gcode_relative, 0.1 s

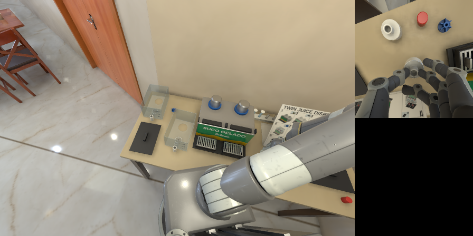R 220 -435 95, -4 -3 -100, 67 74 -5, 18, tips 0 -22 176, 30 31 178, 0 20 178, -30 -16 151. Base. Camera 11 145 921, 56 -8 -82, -15 -99 0

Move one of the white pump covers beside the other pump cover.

G91 G1 X-0.3 Y-0.1 Z-0.9 A0.0 B0.0 C-0.2 S3.5
